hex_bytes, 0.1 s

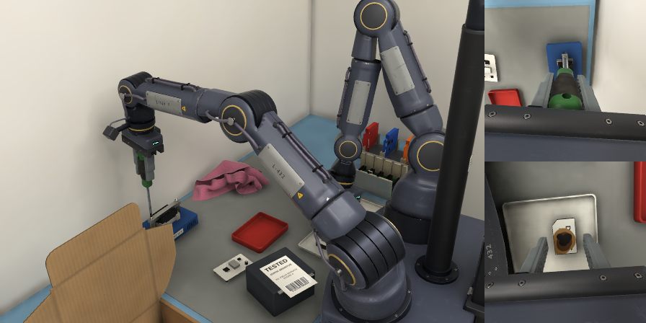R 184 891 1130, -20 95 -23, -76 0 65, 50. L -276 719 1160, -6 100 0, -69 -4 73, 31. Base. Camera 939, -2 52 86, 100 5 0

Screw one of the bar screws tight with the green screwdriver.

8008008008008008008B27FF7FF8007F3812A84FFC800800800
